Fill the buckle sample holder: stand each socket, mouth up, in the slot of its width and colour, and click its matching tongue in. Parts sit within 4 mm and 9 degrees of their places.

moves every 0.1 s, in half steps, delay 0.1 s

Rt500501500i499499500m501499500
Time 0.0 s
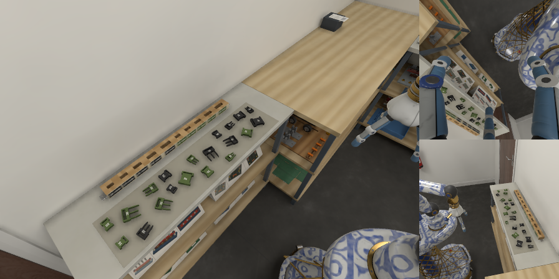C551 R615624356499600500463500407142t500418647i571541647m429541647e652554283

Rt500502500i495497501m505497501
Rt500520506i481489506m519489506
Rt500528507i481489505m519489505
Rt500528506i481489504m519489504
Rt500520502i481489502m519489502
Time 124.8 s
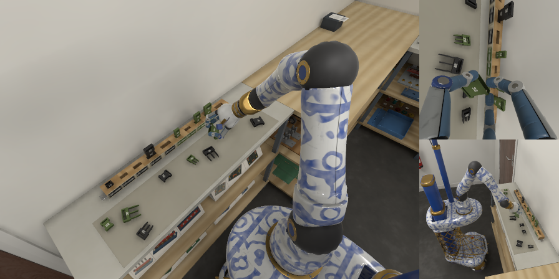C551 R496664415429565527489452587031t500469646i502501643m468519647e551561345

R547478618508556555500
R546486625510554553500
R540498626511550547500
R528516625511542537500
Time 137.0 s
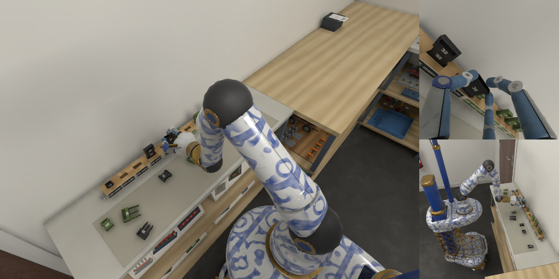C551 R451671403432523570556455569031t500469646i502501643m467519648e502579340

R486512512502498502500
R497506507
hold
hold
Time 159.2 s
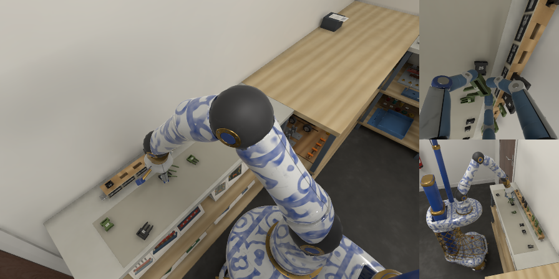C551 R452677373475591532466461585032t500468647i502501642m468518647e514560319

R585478601508532541500
R583478599508532539500
R581478600508530539500e575496558
R579478598508530541500e571504558
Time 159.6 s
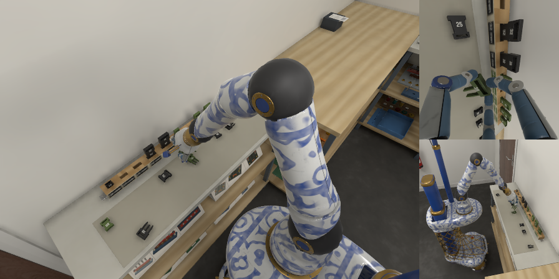C551 R469672395459579545500451587032t500468647i502501642m468518647e530557330

R579480600508528541500e567510561
R582480605510526543500e564518564
R578482608512522543500
R576482610512518541500
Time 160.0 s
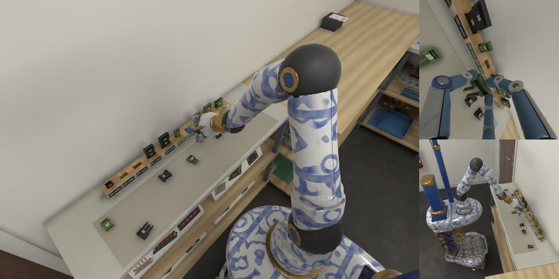C551 R486667417447561559533450580032t500468647i502501642m467518647e544561343

R575484613514512538500
R571486617518508538500
R561490618521502533500
R551492616524498527500
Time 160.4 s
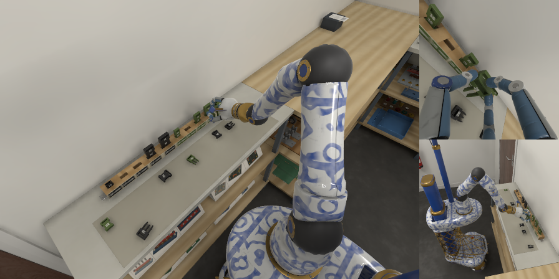C551 R501663441439538569552454572032t500468647i502501642m467518647e557572358

R533496604522494515500
R516502585519494505500
R499506561514496500500
R489508538510496499500
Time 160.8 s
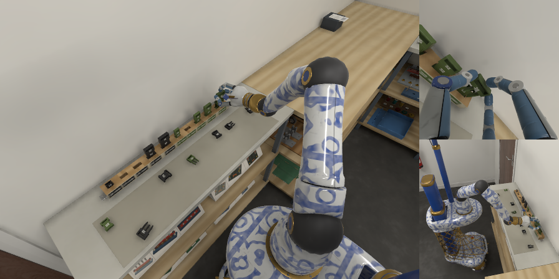C551 R507662460433523571554450568032t500468647i502501642m467518647e562583367

R488506518
hold
hold
hold
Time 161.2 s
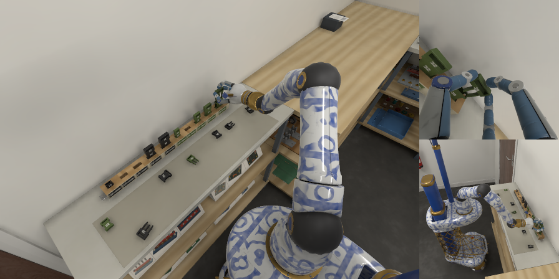C551 R506663465432521570553447567032t500468647i502501642m467518647e562587370

R498500500502500500500
R496500501504500497500
R496502501504498497500
R498504500
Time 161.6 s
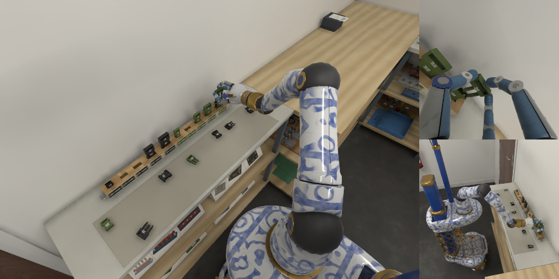C551 R505663465432520570552445566032t500468647i502501642m467518647e561588370

R500506500
R500510500
R500512500
R500512500
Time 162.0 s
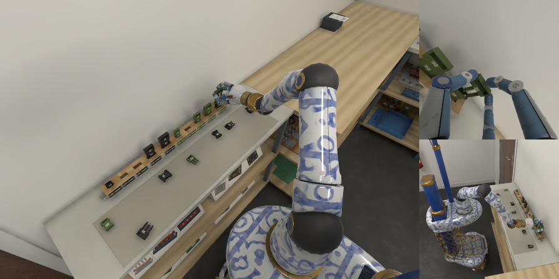C551 R505665465431520570551445566032t500468647i502501642m467518647e562589371

R500510500
R500510500
R500512500
R500512498
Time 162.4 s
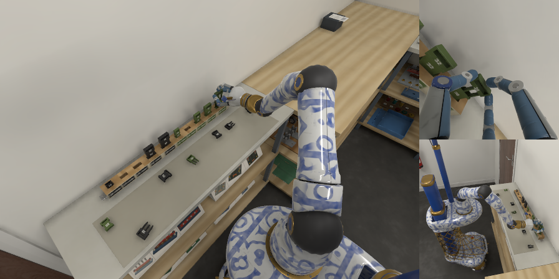C551 R505667465431520570551445566032t500468647i502501642m467518647e562590372

R500512498
R500512500
R500512500
R500510500
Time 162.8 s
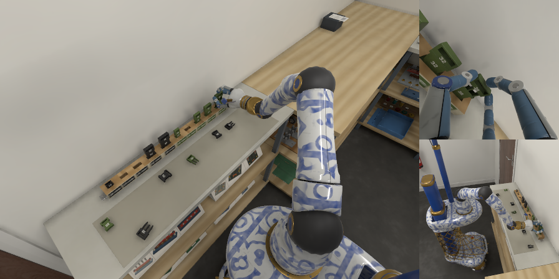C551 R505670465431520570551445566032t500468647i502501642m467518647e562593373

R500510500
R500512500
R500512500
R500510500
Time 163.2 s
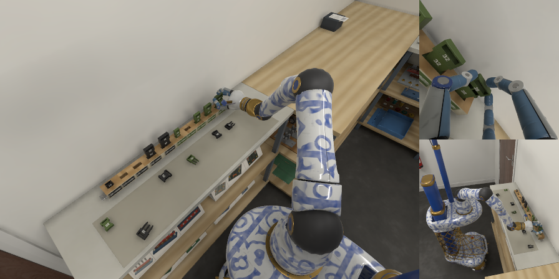C551 R505672465431520570551445566032t500468647i502501642m467518647e562594374

R500508500
R500506500
R500506500
R500508500
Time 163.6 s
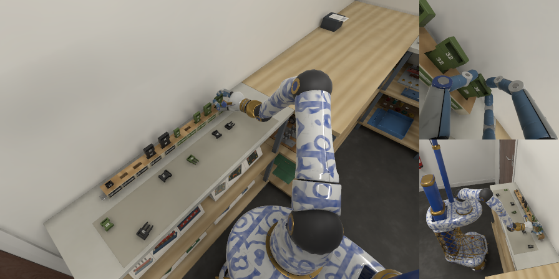C551 R505674465431520570551445566031t500468647i502501642m468518647e562595374

R500508500
R500508500
R500508500
R500500500
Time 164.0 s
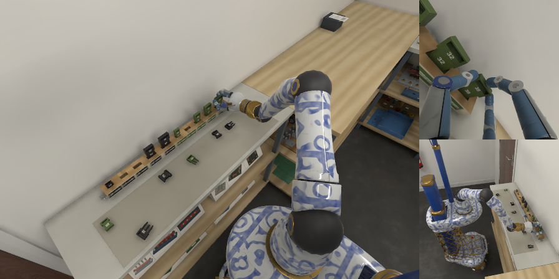C551 R505674465431519570551445566031t500469646i502501642m468519647e562596374

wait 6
R500500500
hold
hold
Rt500493500i501501502m497502500
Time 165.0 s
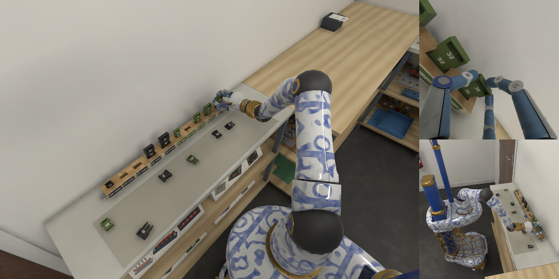C551 R505674465432520570551445566031t500469647i502501642m468519647e562595374

Rt500494500m496503500
Rt500494500m495503500
Rt500496500m498501500
Rt500498500m501499500
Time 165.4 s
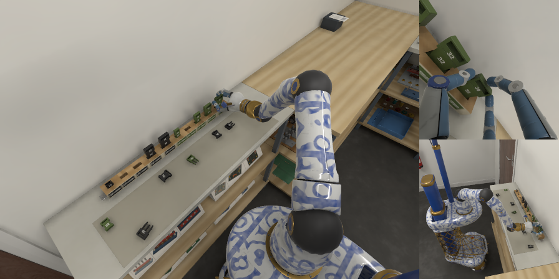C551 R505674465432520570551445566040t500461647i504502644m465521647e562595374

hold
hold
Rm501499499
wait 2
R517492490503498493500
R535486479508494483500
R547488477519484467500
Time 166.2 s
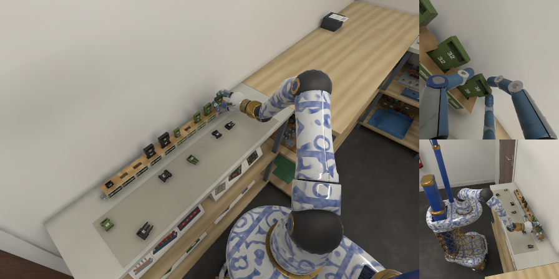C551 R506674464432521570550444566039t500461647i504502644m466520646e562594374

R548498483529472451500
R547506491536464442500
R546506493538460440500
R544508496538458440500
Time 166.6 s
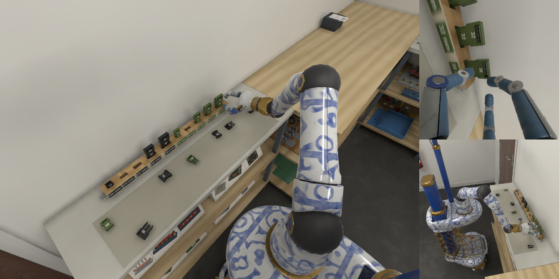C551 R516673460428530562517420558039t500461647i504502644m466520646e563589371

R540510498538456440500
R538510499538454440500
R536510501536454440500
R536510501534452441500
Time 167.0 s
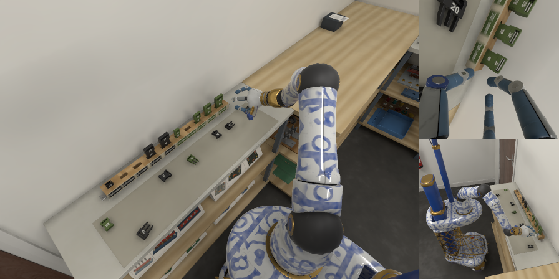C551 R525676459428549548458413526039t500461647i504502644m466520646e561588370

R535512501530450441500
R535512501530448443500
R533512501528446443500
R531514502524446444500
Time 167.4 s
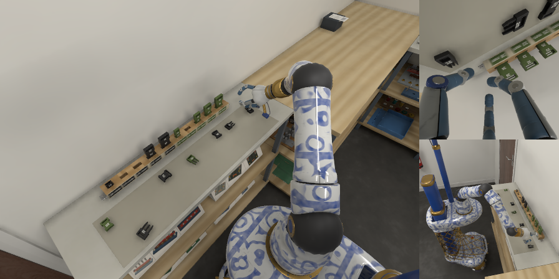C551 R533679458437568536423438484039t500461647i504502644m466520646e556589371

R529516502522444444500
R529516502520442445500
R529516502518440443500
R526518500514440445500
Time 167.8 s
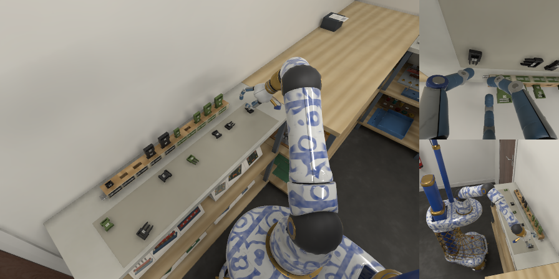C551 R540683458455586526421476443039t500461647i503502644m466520646e550591372

R524520501511442448500
R520522501507448452500
R516522500504456461500
R510524501500468472500
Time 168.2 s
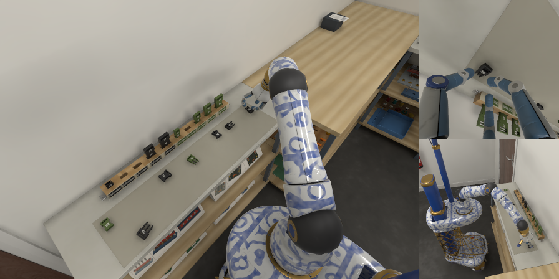C551 R546688458479596519448506415039t500461647i503502644m466520646e543594373

R508522499499480482500
R504514499
R500504498500498498500
R500500500
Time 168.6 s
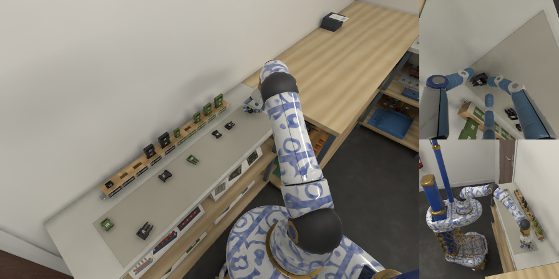C551 R547691458487598517460511409039t500461647i503502644m466520646e541597374

hold
R500500500t500506501m503498501
Rt500505501
Rt500506500m503498501
Rt500507499m504497500
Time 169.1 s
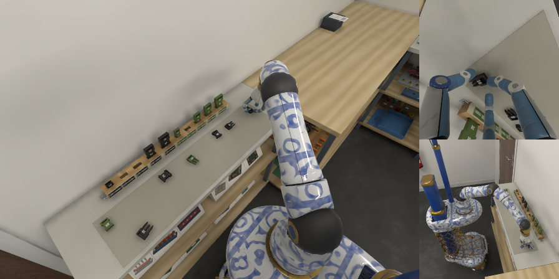C551 R547692458487598517460510409035t500465647i503502644m468519647e541597374

Rt500507499m505497500
Rm505497500
Rm505497499
Rm505498499
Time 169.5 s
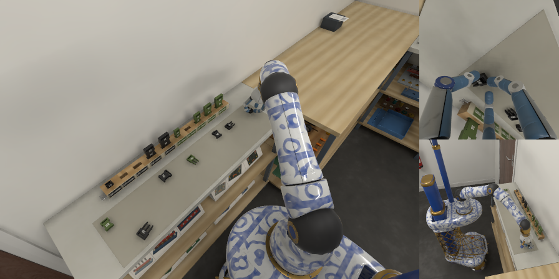C551 R547692458487598517460510409025t500473646i503502644m473515647e541597374

hold
Rm502499500
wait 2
R498502500
R496504503
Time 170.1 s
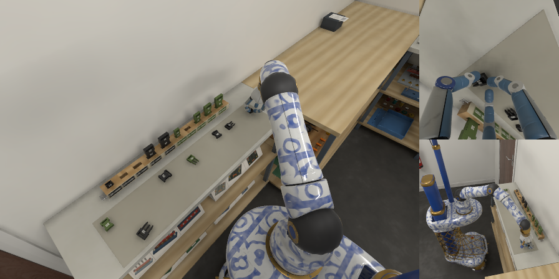C551 R547692458487598517460510409022t500473646i503502644m477513647e541597374

R494508503
R494510503
R496510501
R500510500
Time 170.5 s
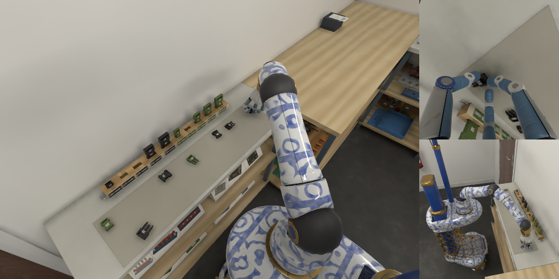C551 R546693458487598516460510409022t500473646i503502644m477513647e540598375

R502512500
R500510502
R500508500
hold
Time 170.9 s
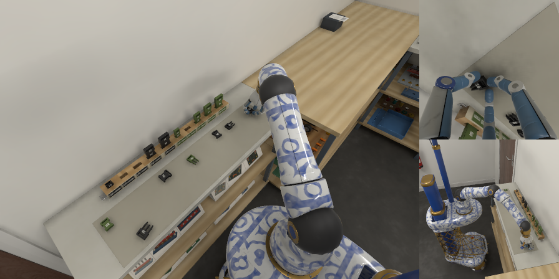C551 R546696459487598517460510409022t500473646i503502644m477513647e541600375

hold
Rm500501500
hold
Rt500504500
Rt500504501m503499501
Rt500504501
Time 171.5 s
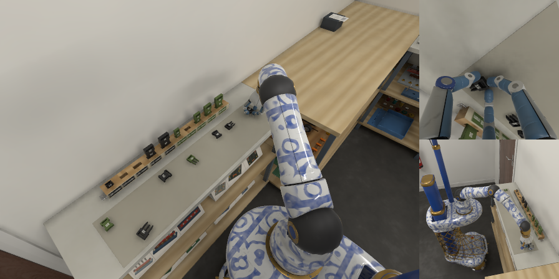C551 R546696458487598517460510409022t500474646i503502644m477513646e541599375

Rt500505500m503500501
Rm503500500
hold
Rt500504499
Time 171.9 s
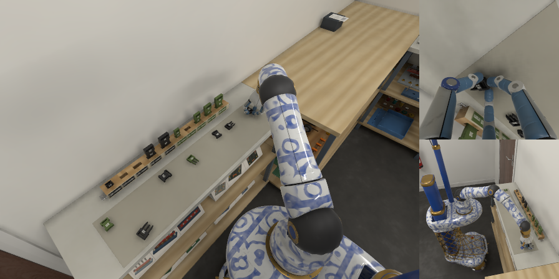C551 R546696458487598517460510409017t500479647i503502644m478512648e541599375

Rt500505499
hold
Rt500504499
Rt500503498
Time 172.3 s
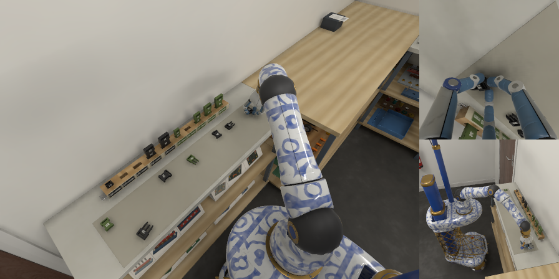C551 R546696458487598517460510409016t500482647i503502644m477513648e541599375

hold
Rt500501498
Rt500500499
Rt500499499
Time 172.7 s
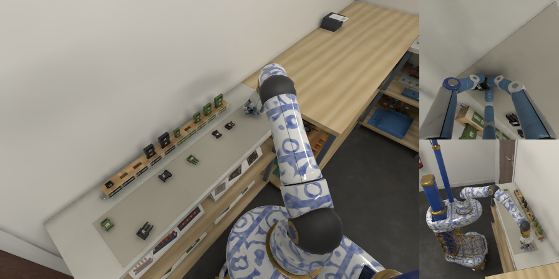C551 R546696458487598517460510409016t500482646i503502644m477513648e541599375

Rt500499500
Rt500500501
Rt500502502
R500502500
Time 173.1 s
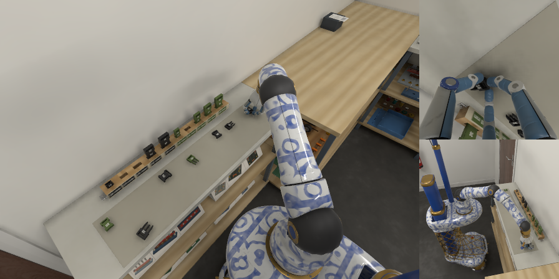C551 R546696458487598517460510409017t500479647i503502644m478513648e541599375

R491492491499506504500t500504501
R477476479498514512500t500504499
R458468464496528527500t500504498
R445470451492542542500t500498499
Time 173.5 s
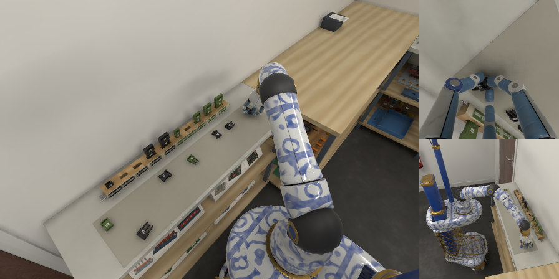C551 R544694457484597517455508411016t500481648i503502644m478514648e540596374

R437476442487552550500t500497499
R430478435482558555500t500497499
R428480432480558555500t500498499m502499500
R425482430478558556500t500500498
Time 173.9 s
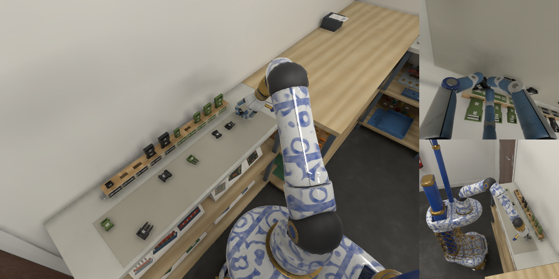C551 R528687444456587521426477437017t500478647i503502644m479514648e544582366

R421484427475558554500t500503499m502500501e528456468
R418484425473558552500t500506499
R414484421471556551500t500503501m502499500
R412484422470552547500t500503502m503499500
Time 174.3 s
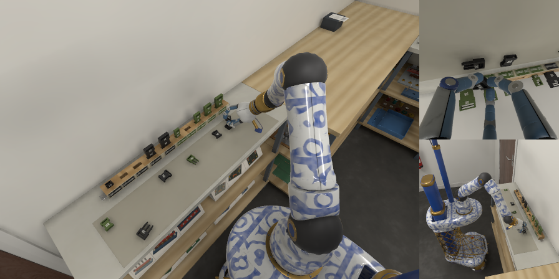C551 R511683429436571531423440478016t500481646i503502644m480515649e548573359

R412486424472546542500t500503501
R414488423473542538500t500503500
R412488422475540536500t500502499
R410488420477536534500t500499499
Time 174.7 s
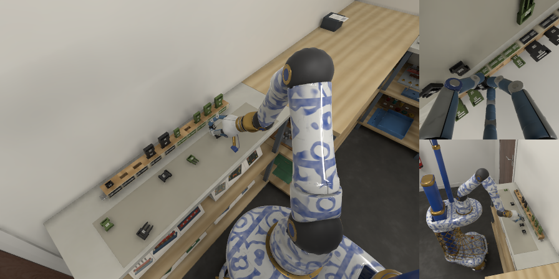C551 R492680413429558541443419515015t500482648i503502644m481516650e544569354

R405486419478532531500
R402486419478530529500
R397486418480528527500
R395486416482526527500t500502499m502499500
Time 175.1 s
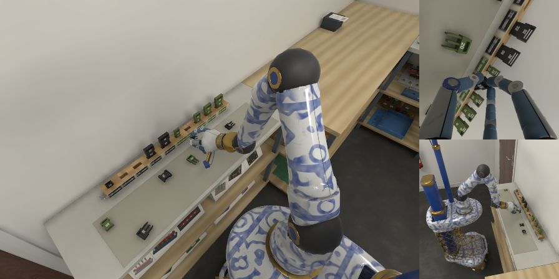C551 R474677399428550549465414537016t500480647i503502644m482515649e536568350

R395486416484524529500t500503498
R395488418484522529500m503499500
R391488419484522531500t500503498
R389488419484522533500m503499500
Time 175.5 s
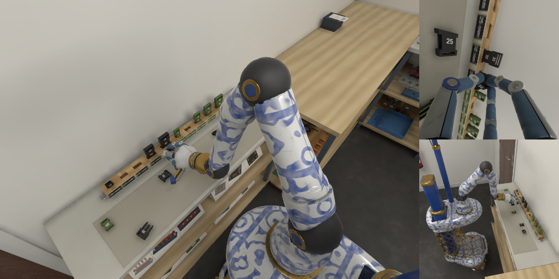C551 R452674381428542555490415552015t500481646i503502644m482516650e521570345

R386488421485524535500
R386490425483526535500
R385492432481526537500
R386494438479526539500
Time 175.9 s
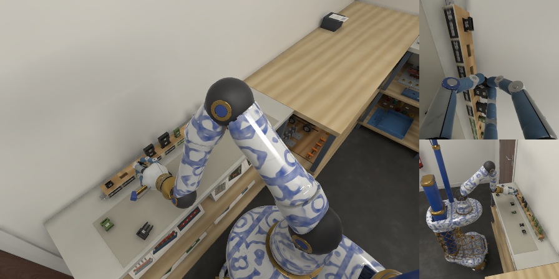C551 R425672363430531565524425562015t500482646i504503644m483517651e500581339

R398496454483520535500
R415500472488512528500e452558491
R438504491495504519500
R458506506500502512500
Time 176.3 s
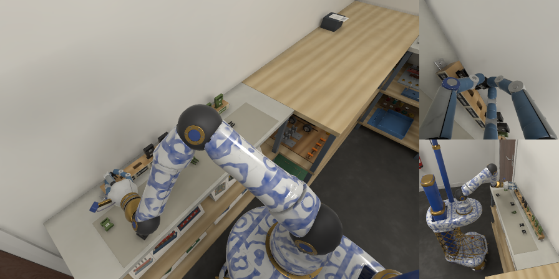C551 R407671355433524571546439564015t500482646i504503644m483517651e490590336

R479504507
R493500505
R500500502500498500500
hold
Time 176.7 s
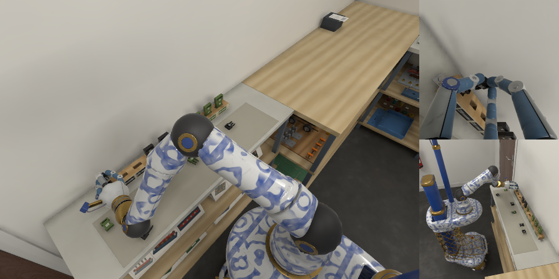C551 R401672356433520572550442564015t500482646i504503644m483517651e487595336

hold
R500498502
hold
R500498502
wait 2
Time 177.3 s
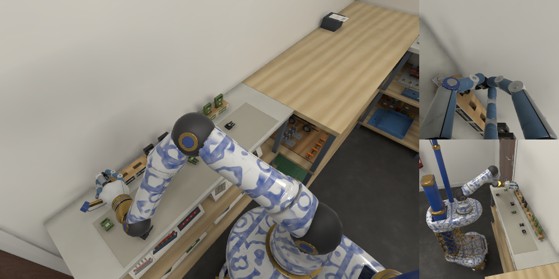C551 R401672356433520571550442564015t500482646i504503644m483517651e488595336

R500500500492510503500
R500500500487518506500
R498500500485520506500
R498500500483522507500
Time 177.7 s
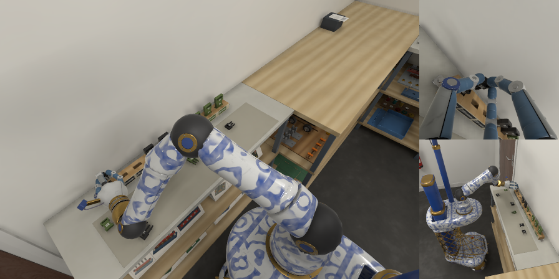C551 R401672356439524576558448563015t500482646i504503644m483517651e487596336

R498500500483522508500
R498500498485520508500
R498500500490514503500
R500500500496506501500
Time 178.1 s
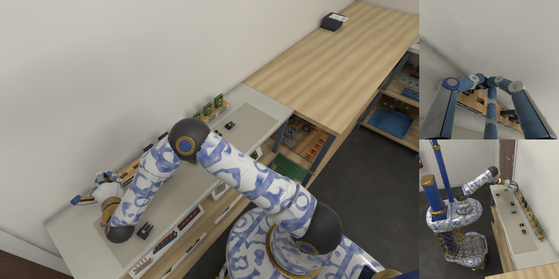C551 R401673356449529581569457559015t500482646i504503644m483517651e485598335

R500498500
hold
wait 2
R500502500502502500500
R502504500502506502500
